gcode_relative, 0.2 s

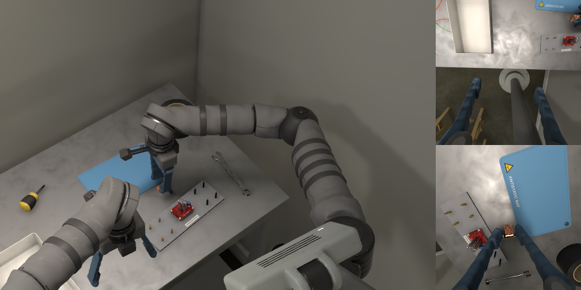R 575 -288 53, 0 0 -100, 92 -39 0, 33. L 415 26 231, 0 0 -100, -35 -94 0, 124. Camera -104 492 1542, 34 -52 -79, -79 -61 6

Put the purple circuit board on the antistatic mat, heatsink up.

T1 G91 G1 X-3.6 Y-8.2 Z0.3
